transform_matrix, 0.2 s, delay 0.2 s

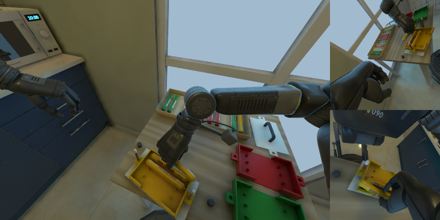R 323 -53 874, 10 -11 -99, -63 77 -15, 6, tips 15 32 124, 16 61 125, 7 45 63, -10 43 55, -22 42 51. L 447 301 992, 0 0 -100, -37 93 0, 17, tips 15 -30 124, 21 -63 125, 5 -63 125, -12 -63 122, -27 -65 109. Base. Head -3 35. Camera 160 -4 1272, 71 -5 -70, -6 -100 1
right matrix: -0.773 -0.626 0.104 0.323 -0.635 0.765 -0.109 -0.053 -0.011 -0.150 -0.989 0.874; gripper: 0.006; thumb: 0.015 0.032 0.124; index: 0.016 0.061 0.125; middle: 0.007 0.045 0.063; ring: -0.010 0.043 0.055; little: -0.022 0.042 0.051
left matrix: -0.930 -0.368 0.001 0.447 -0.368 0.930 -0.001 0.301 -0.001 -0.001 -1.000 0.992; gripper: 0.017; thumb: 0.015 -0.030 0.124; index: 0.021 -0.063 0.125; middle: 0.005 -0.063 0.125; ring: -0.012 -0.063 0.122; little: -0.027 -0.065 0.109
base: 0.000 0.000 0.000
head: -0.060 0.614

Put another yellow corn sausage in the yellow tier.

right matrix: -0.617 -0.776 0.131 0.276 -0.787 0.608 -0.107 0.005 0.004 -0.169 -0.986 0.869; gripper: 0.000; thumb: 0.016 0.044 0.120; index: 0.018 0.049 0.121; ring: -0.010 0.043 0.056
left matrix: -0.930 -0.368 0.001 0.447 -0.368 0.930 -0.001 0.302 -0.001 -0.002 -1.000 0.992; gripper: 0.018; index: 0.021 -0.063 0.126; middle: 0.004 -0.062 0.125
head: -0.058 0.612
